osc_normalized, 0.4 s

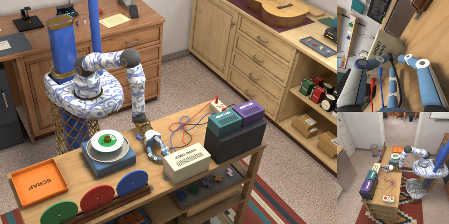R 648 30 41, 97 -18 -18, -18 3 -98, 27, tips 0 -21 147, 18 11 146, -18 11 146. Base. Camera 1575 -841 1385, -55 53 -64, 66 75 5

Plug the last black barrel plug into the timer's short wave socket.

[0.000, 0.000, 0.000, 0.000, 0.000, 0.000, 1.00, 0.000, 0.063, 0.003, -0.088, -0.051, -0.008, 0.090, -0.054, -0.015, 0.000, 0.000, 0.000]
